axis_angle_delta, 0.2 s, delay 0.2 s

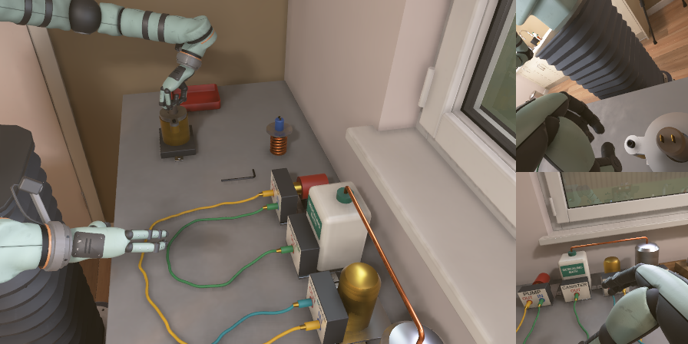R 382 -241 246, 36 70 -61, 89 -45 2, 81, tips 13 -10 103, 18 89 104, 3 90 105. L 468 281 157, 0 -1 -100, 76 66 0, 7, tips 15 -26 90, 15 -54 91, 5 -37 63. Base. Camera 473 -740 751, 16 76 -63, 98 -20 1

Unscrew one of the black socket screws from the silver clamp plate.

right position: 0.0 0.0 0.0
left position: -0.5 0.2 -3.1; rotation: 0.98 -0.21 -0.04 0.7; gripper: 0.7; thumb: 0.0 0.0 -0.1; index: 0.0 0.0 0.0; middle: 0.0 0.0 -0.1
base: 0.0 0.0 0.0
